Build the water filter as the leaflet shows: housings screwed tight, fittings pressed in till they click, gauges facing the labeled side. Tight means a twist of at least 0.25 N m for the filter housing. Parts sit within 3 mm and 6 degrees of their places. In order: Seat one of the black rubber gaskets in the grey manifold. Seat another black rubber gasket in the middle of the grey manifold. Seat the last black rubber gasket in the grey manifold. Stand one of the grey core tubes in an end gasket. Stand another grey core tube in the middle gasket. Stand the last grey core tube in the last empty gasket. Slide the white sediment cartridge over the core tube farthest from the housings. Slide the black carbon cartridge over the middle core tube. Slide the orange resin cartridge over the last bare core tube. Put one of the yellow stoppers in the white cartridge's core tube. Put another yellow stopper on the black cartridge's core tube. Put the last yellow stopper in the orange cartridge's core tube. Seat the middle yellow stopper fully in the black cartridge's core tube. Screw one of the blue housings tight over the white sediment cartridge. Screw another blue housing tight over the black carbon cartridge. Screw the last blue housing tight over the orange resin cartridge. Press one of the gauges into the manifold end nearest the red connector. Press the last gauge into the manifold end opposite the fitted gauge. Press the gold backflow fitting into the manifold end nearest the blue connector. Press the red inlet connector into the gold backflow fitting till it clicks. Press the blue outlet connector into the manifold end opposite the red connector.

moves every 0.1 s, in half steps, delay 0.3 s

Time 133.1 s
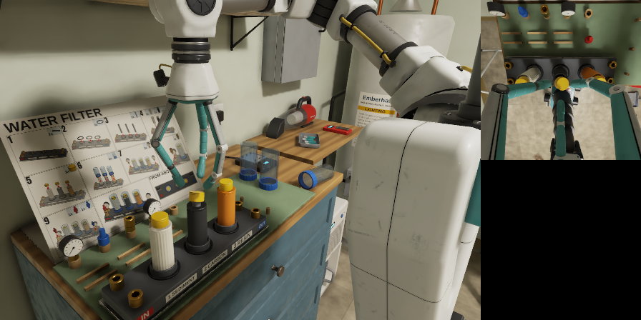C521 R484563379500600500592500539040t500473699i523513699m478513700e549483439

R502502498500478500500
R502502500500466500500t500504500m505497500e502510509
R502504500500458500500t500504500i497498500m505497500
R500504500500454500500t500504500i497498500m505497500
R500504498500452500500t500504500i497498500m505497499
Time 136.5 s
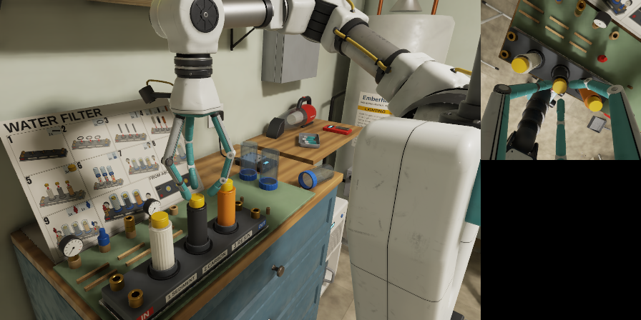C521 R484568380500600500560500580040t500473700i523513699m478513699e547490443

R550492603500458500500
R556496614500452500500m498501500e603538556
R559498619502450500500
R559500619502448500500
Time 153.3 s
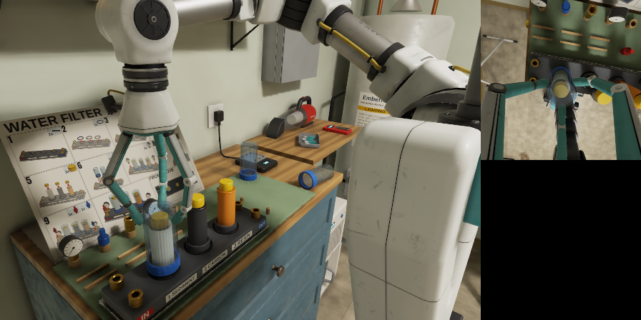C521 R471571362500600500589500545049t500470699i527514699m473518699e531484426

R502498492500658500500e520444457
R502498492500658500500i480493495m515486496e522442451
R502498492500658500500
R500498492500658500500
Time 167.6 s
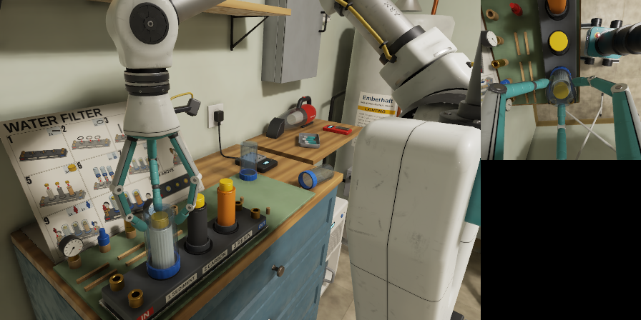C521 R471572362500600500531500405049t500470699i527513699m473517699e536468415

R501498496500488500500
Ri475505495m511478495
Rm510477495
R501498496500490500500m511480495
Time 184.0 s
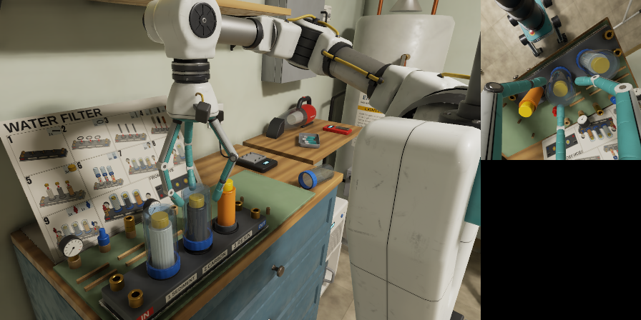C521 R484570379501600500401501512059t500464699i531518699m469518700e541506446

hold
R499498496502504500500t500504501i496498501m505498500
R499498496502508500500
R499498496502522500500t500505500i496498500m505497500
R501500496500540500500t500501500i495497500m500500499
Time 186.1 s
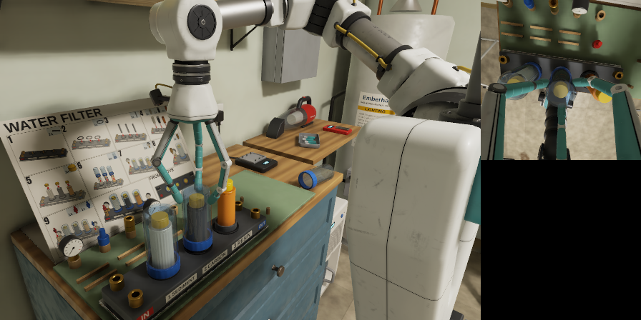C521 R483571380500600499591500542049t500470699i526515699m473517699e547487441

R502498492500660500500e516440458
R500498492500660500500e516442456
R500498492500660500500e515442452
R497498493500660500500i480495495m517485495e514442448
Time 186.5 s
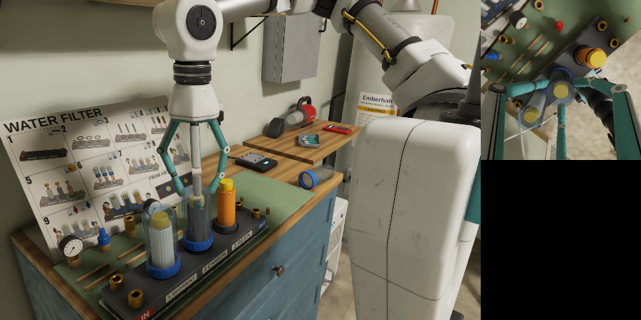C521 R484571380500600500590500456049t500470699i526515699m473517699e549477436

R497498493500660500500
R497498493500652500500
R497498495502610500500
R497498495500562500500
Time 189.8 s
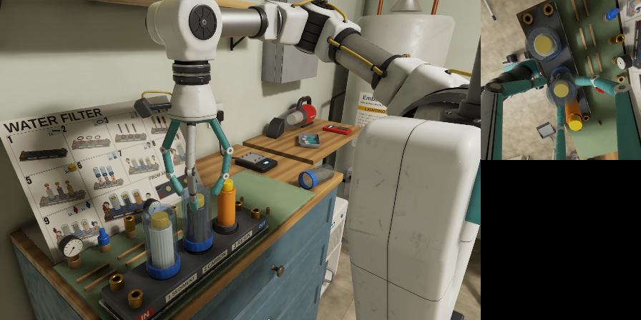C521 R484571379500600500484501599059t500464699i531518700m468518700e543497445

R501498496500348500500e491536506
R500498498500390500500
R500498498500436500500
hold
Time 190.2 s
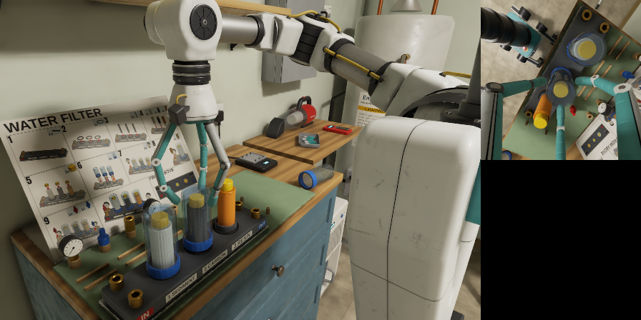C521 R484571379500600500413500549059t500464699i531518700m468518700e541504446

hold
hold
hold
R501500496502504500500t500505500i496497500m505497500
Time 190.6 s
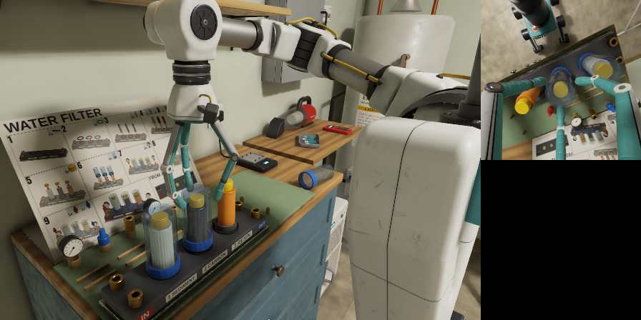C521 R484571379500600500400500503059t500464699i531518700m468518700e540507447

R501500496502508500500
R501498496500522500500t500505500i496497500m505497500
R501498496500540500500t500501500i495498500m500500499
R501498496500578500500i498500500m502498499
R501498496500616500500t500506499i492496498m510493498e513474498
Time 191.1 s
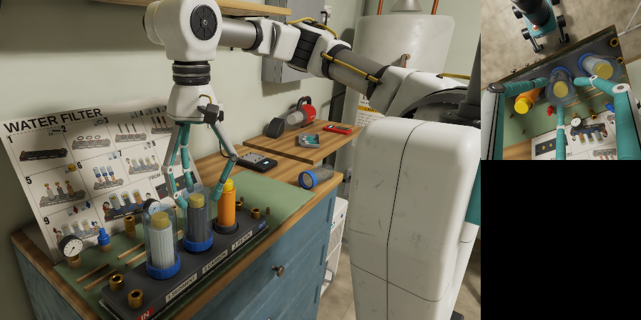C521 R484571379500600500400500504053t500468699i528516700m471517700e540507446

R500498498500642500500t500512497i486493496m517489496
R500498498500656500500t500514496i482490494m520486494
R500498498500660500500i481491494e516460493
R501498496500660500500
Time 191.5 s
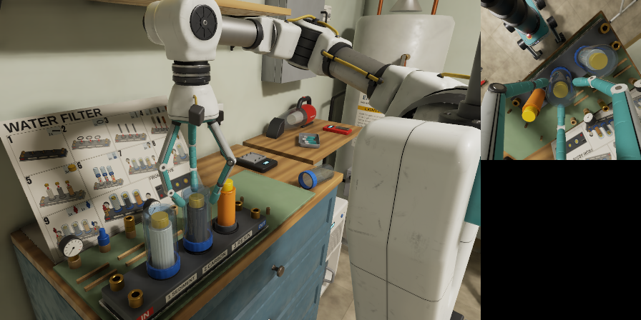C521 R484571379500600500407500538051t500469700i527515700m471518700e541505446

R501498496500660500500
R503498496500660500500i481492495e518456489
R503498496500662500500
R503498496500662500500
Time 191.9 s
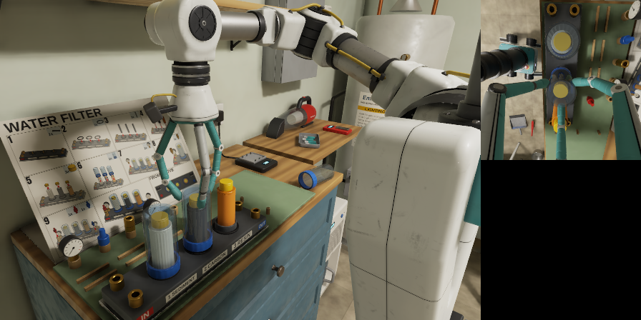C521 R484571379500600500468500595049t500470699i527514699m473517700e543499445

R503498494500662500500i480493495m517487495e518452483
R503498494500660500500
R503498494500660500500e517444475
R503498494500660500500
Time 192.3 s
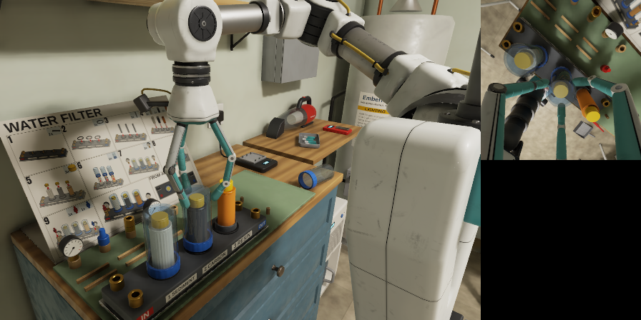C521 R484571379500600500553500584049t500470699i527514699m473517699e545492443

R503498494500662500500
R502498492500662500500i479494494m517487495e517444467
R502498492500662500500e516442460
R502498492500660500500e516440456
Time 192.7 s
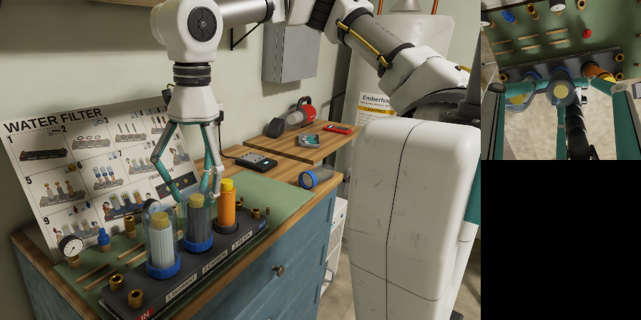C521 R484571379500600500599500512049t500470699i527514699m473517699e548483439

R500498492500660500500e515442454
R499498494500660500500e516442450
R499498494500660500500
R499498494500654500500
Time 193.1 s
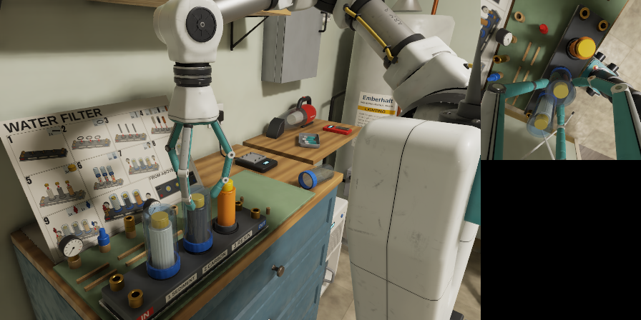C521 R484572379500600500572500430049t500469699i526514699m472515699e550474433

R499496494500612500500
R499496496500564500500i481494495m519489495
hold
hold
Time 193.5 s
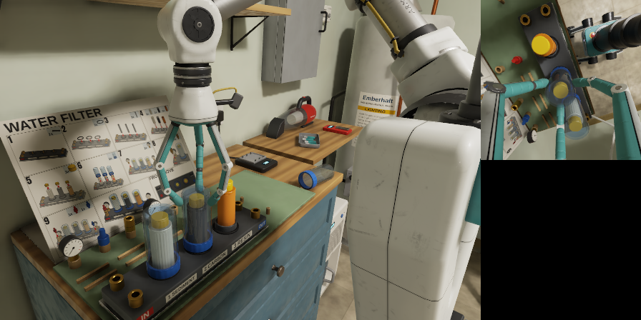C521 R484572379500600500493500400049t500469699i526514699m472515699e552464424

hold
hold
R499496496500498500500t500507499i491497498m510495498
R499496496500492500500t500501500i500500501m500500501
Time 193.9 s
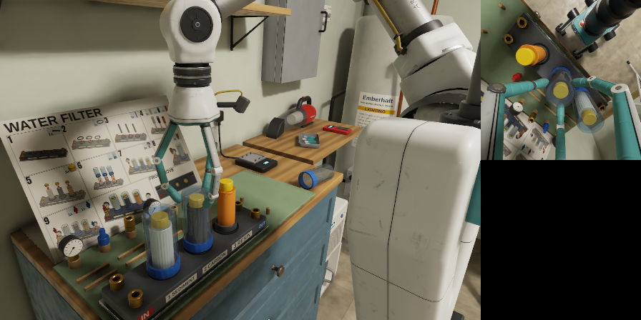C521 R484572379500600500465500406049t500469699i526514699m472515699e553461421

R499498496500480500500t500499500i501501500m499500500
R499498496500460500500t500499500i501501500m499501500
R499498496500422500500t500498499i501501499m499501499
R498498498500384500500i502501500m498502500
R500498498500356500500t500499500m498501500e488556555
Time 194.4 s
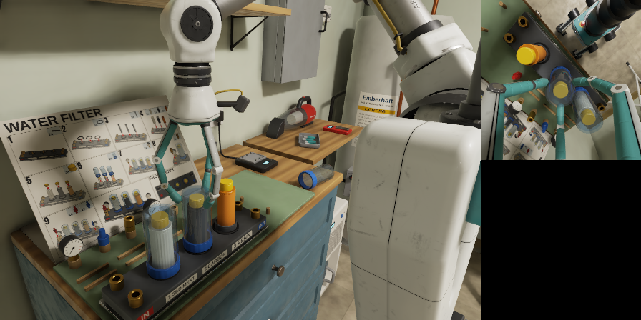C521 R484571379500600500469500405052t500468699i527515700m470516700e553462422

R500500498502344500500
R500498498502340500500
R501498496502340500500i502501500
R500498498500340500500e487560544
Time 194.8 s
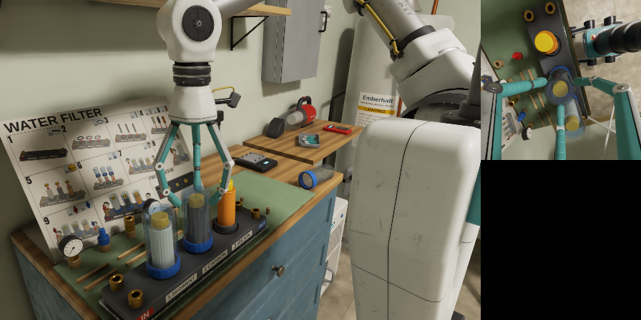C521 R484571379500600500521500402057t500465698i529516699m469517700e551468428

R500500498500340500500i502501500
R500500498500340500500t500499501i501501500m500501500
R501500496500338500500e486556530
R498498498500338500500
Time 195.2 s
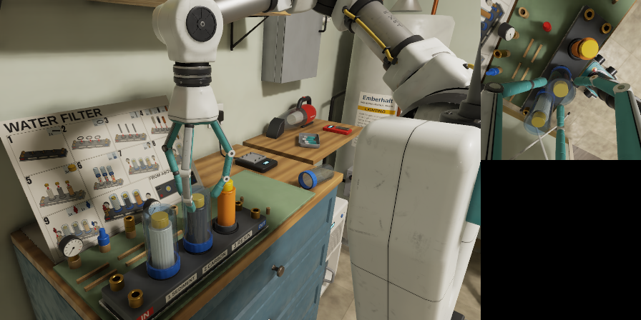C521 R484571379500600500589500454058t500465699i530517699m468517700e549477436

R498498498500340500500
R501498496500340500500
R501498496500340500500e486552520
R501498496500338500500
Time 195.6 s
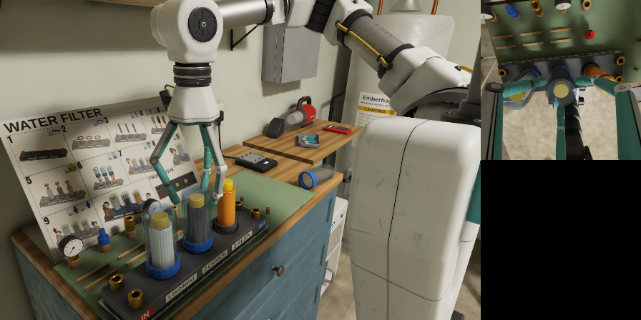C521 R484572379500600499592500540060t500464700i531518699m468518700e547486441

R501498496500338500500
R499498496500338500500e489544514
R498500498500340500500
R498498498500340500500
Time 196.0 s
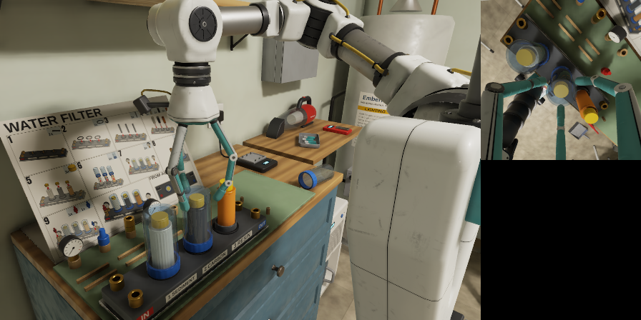C521 R484571379500600499527501596060t500464700i531518699m468518700e544495444

R501498496500340500500e490542510
R501498496500338500500
R501498496500346500500
R501498496500388500500
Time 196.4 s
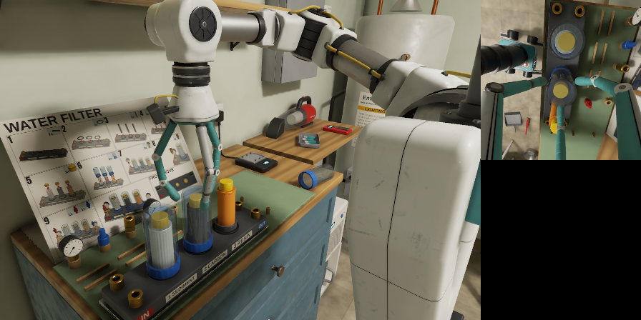C521 R484572379500600499442501582060t500464700i531518699m468518700e542502446

R500498498500436500500
hold
hold
hold
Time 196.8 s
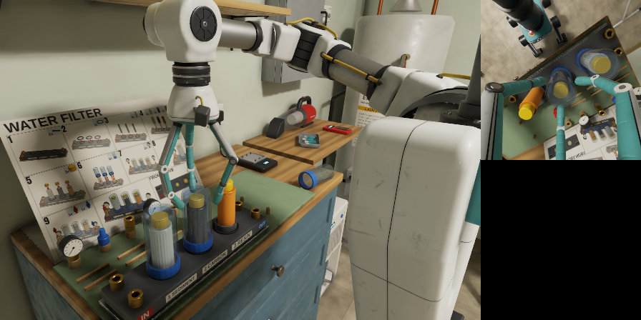C521 R484571379500600500401501512060t500464700i531518699m468518700e540508447

hold
R499500496502504500500t500506500i496498500m505497500
R499500496502508500500e504492501
R499500496502522500500t500506500i496498500m505497500
R501498496500540500500t500501499i496498500m500500499
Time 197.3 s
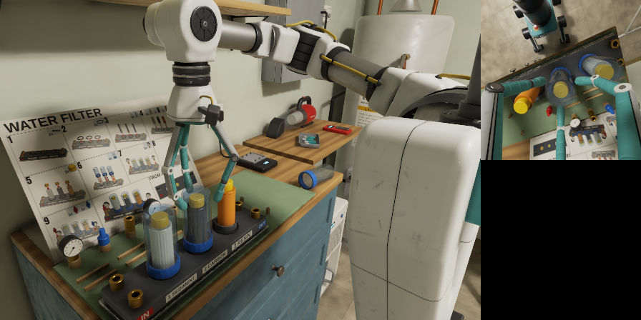C521 R484571379500600499400501501060t500464700i531518699m468518700e540509447

R501498496500576500500t500503499i498499500m502498499
R500498498500612500500t500508498i492496498m510494497e514476501
R500498498500640500500t500513497i486492496m517489496
R500498498500652500500t500515497i482490495m520487495
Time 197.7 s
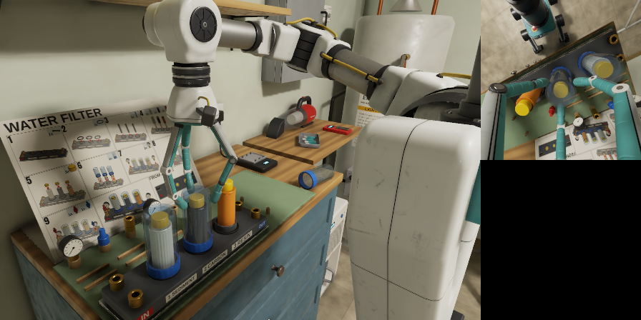C521 R484572379500600500401500511052t500468700i528516700m471517700e540507446

R501498496500656500500i481491495m518487495e519462497
R501498496500656500500t500514497
R501498496500656500500
R501498496500656500500e518458491
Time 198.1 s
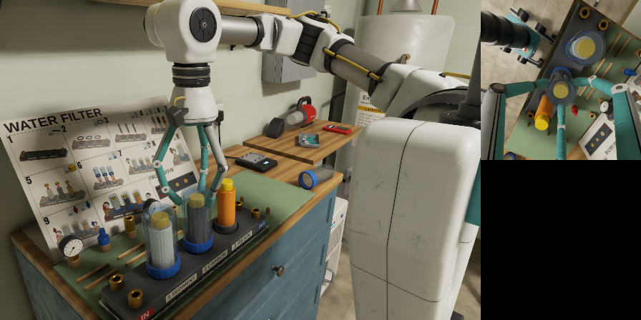C521 R484572379501600500429501570049t500470699i527515699m473517699e542503446

R501498496500658500500
R501498496502658500500
R503498496502658500500e517454485
R503498496500656500500
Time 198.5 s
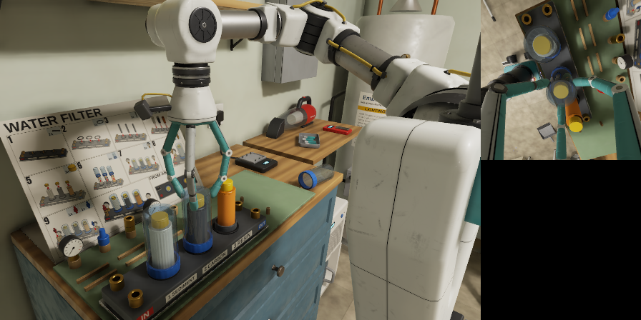C521 R484572379500600499507501600049t500470699i527515699m473517699e544497445

R503498496500656500500i480492494m517487495e518450481
R503498496500656500500
R503498494500656500500
R501498494500652500500e516448470
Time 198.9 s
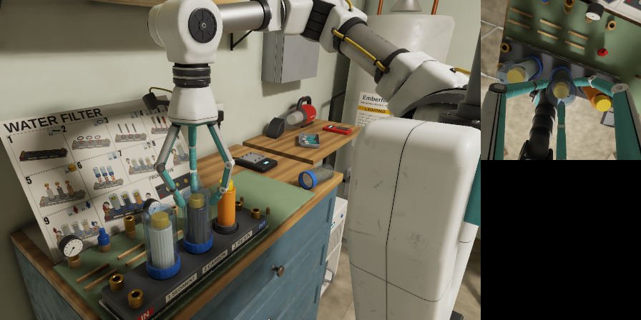C521 R484572379500600500580500559049t500470699i528515699m473517699e546489442

R501498494500628500500
R501498494500602500500
R501498494500578500500
R501498494500568500500
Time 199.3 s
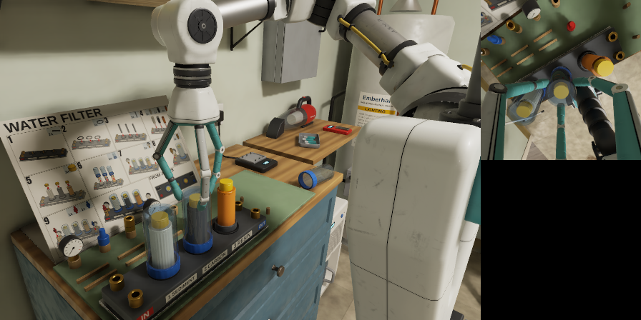C521 R484572379499600500598501478049t500470699i527515699m473516699e548481438

R501498494500564500500
R501498494500562500500
R499498494500562500500
R499498494500562500500e506476481
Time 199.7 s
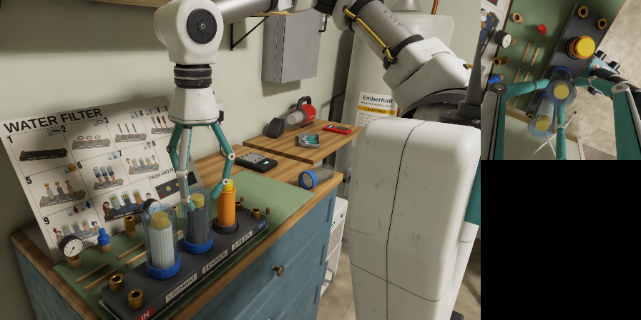C521 R484572380499600500574501433049t500470699i527515699m473516699e550475434

R499498494500562498500
R499498494500562500500
R499498494500562500500
R499498494500564500500i480494495m517489495
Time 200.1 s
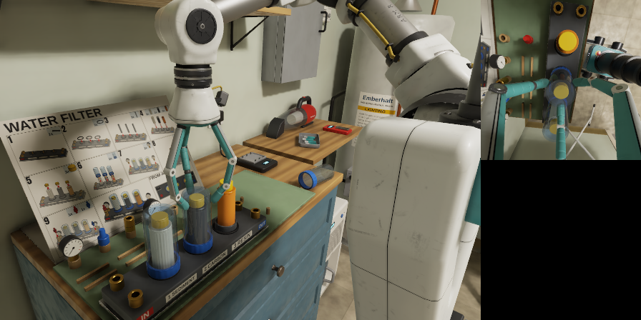C521 R484572379499600500547501412049t500470699i527515699m473515699e551472431

R501498494500564500500
R501498494500562500500i478496495m515487496
R501498494500550500500m513485496
R501498496500496500500i476498494m511482495
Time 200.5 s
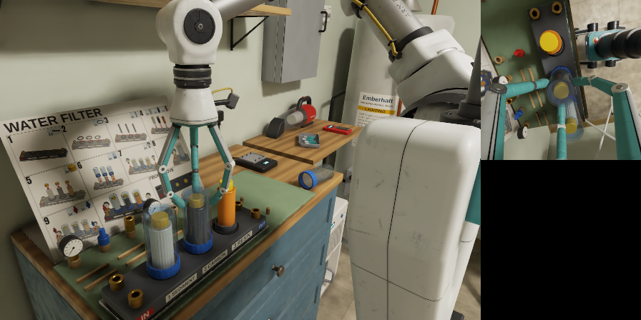C521 R484572379500600500514501401049t500470699i528514699m474517699e551468428

Ri476501494m510479495
Ri475503494m510478495
hold
Ri478500495m513480495
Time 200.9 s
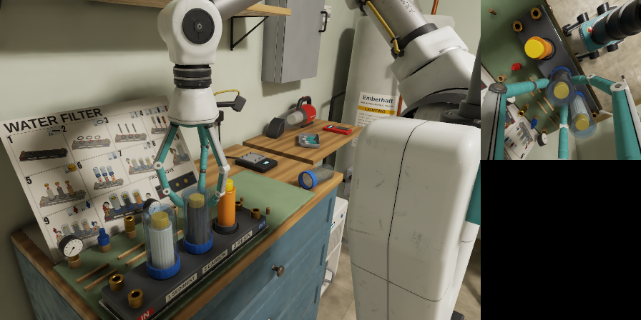C521 R484572379500600501489501401049t500470699i529511699m476520699e552465425

Rt500512497i484496496m513486496
Rt500505499i493499499m505493499
R496496497t500499500i501500500m499500500
R496494497t500499500m499500500
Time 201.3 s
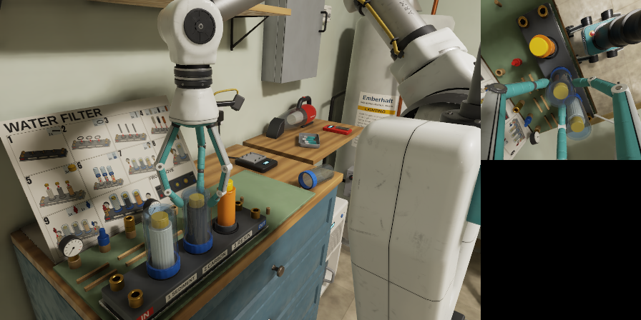C521 R484572379500600501499501400049t500470699i526514699m473518699e552466426

R496492497t500499500i501501500m498500500
R498476498t500498500i500502500m498501500
R502458498t500495500i502503500m496502500
R511450508500496500500t500490500i508506500m491504500
R524454523500490500500t500489500i511507500m490504500
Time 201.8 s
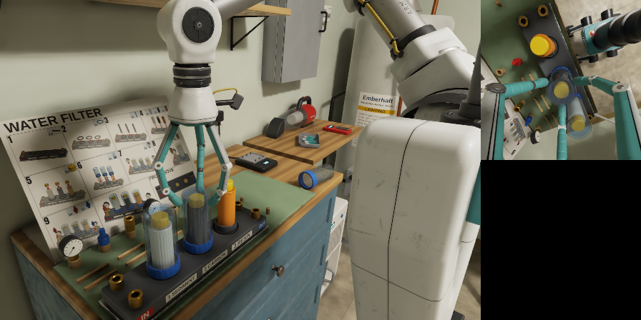C521 R484572379500600500499500400054t500467699i530515699m472519700e552466426

R544468547500482500500i508505500m493502500
R564482571500474500500i503502500
R579494588500468500500e603526569
R587500598500466498500
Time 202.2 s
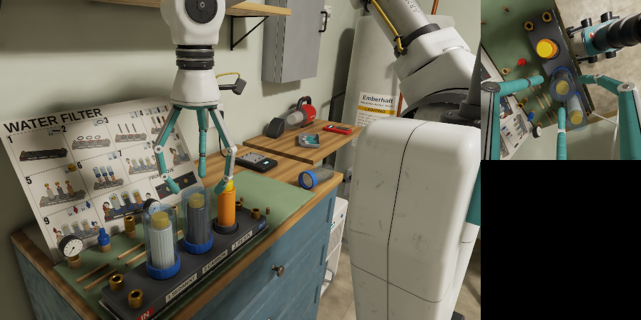C521 R486565382500600500501500400075t500456699i538522699m462523700e556465427

R588508602502464498500
R591512601502464498500
R591520601502462498500
R589524600500464498500e622568554
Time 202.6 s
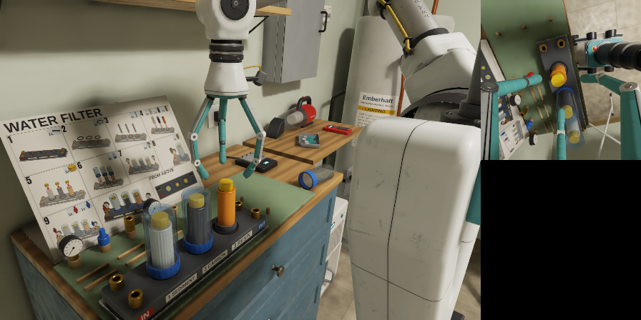C521 R498564396499600500518500402078t500455699i539523699m461523700e571468437

R589528600500464498500e622570544
R587530598500464498500
R587530598502464498500e621594537
R589530598502464498500e620606531
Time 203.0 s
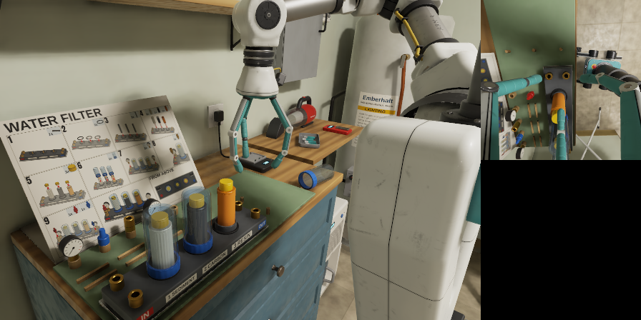C521 R512567413499600500538500407078t500455699i539523699m461523700e590477447

R589532600502464498500e618606521
R589532600502464498500e617598506
R587532600502464498500e611588495
R587532598500464498500e602592489
